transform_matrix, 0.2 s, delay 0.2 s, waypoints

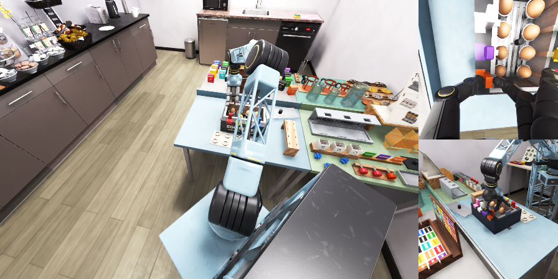R 607 -607 910, -16 1 -99, -57 81 11, 18, tips 0 -22 175, 30 114 166, 0 20 178, -30 115 165. Camera -2 153 1583, 48 -41 -77, -65 -76 0
matrix: -0.802 -0.574 -0.163 0.607 -0.584 0.812 0.013 -0.607 0.125 0.105 -0.987 0.910; gripper: 0.018; thumb: 0.000 -0.022 0.175; index: 0.030 0.114 0.166; middle: 0.000 0.020 0.178; ring: -0.030 0.115 0.165

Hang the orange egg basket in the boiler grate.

matrix: -0.808 -0.567 -0.162 0.599 -0.576 0.817 0.009 -0.609 0.127 0.101 -0.987 0.942; gripper: 0.024; thumb: 0.000 -0.025 0.175; index: 0.030 0.122 0.159; middle: 0.000 0.023 0.178; ring: -0.030 0.125 0.157
